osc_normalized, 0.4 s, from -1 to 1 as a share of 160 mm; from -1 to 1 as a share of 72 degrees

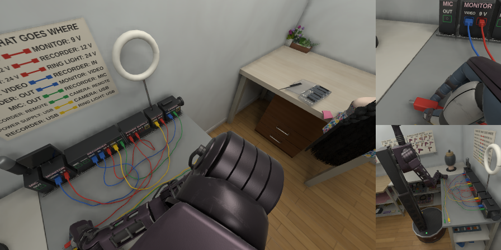R 449 150 19, 28 58 -77, 91 -41 3, 3, tips 13 27 104, 13 48 106, 5 37 55, -8 34 50, -18 33 45. Base. Head -59 52. Camera 89 -65 701, 31 -53 -79, -86 -51 0

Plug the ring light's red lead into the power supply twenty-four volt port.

[-0.044, -0.155, 0.437, 0.002, 0.002, -0.152, 1.00, 0.003, -0.032, 0.012, -0.005, 0.024, 0.010, 0.001, 0.001, -0.009, 0.000, 0.006, -0.007, -0.002, 0.007, -0.011, 0.000, 0.000, 0.000, 0.000, 0.000]
